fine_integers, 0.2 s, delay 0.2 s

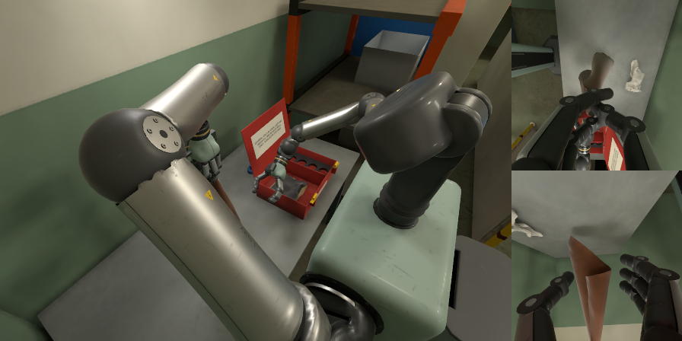R 467 -234 246, -1 82 -57, -100 -1 0, 69, tips 0 -44 145, 23 43 146, 0 42 147, -23 43 146. L 506 11 530, 0 1 -100, 100 -1 0, 0, tips 0 0 141, 23 13 139, 0 -13 149, -23 13 140. Base. Camera 102 329 1016, 43 -59 -69, -82 -58 -1
46681,-23384,24592,-16481,16337,8658,6882,0,-4405,14490,2303,4278,14639,0,4246,14667,-2303,4252,14633,50620,1131,52986,-22272,-22068,-14,0,0,-36,14093,2303,1321,13943,0,-1317,14891,-2303,1289,13956,0,0,0

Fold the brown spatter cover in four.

46674,-23381,24595,-16481,16329,8654,6977,0,-4450,14491,2303,4253,14633,0,4341,14665,-2303,4246,14631,50599,1127,53014,-22271,-22061,2,0,0,-1626,12963,2303,1306,13955,0,989,13884,-2303,1299,13957,-1,-3,-3
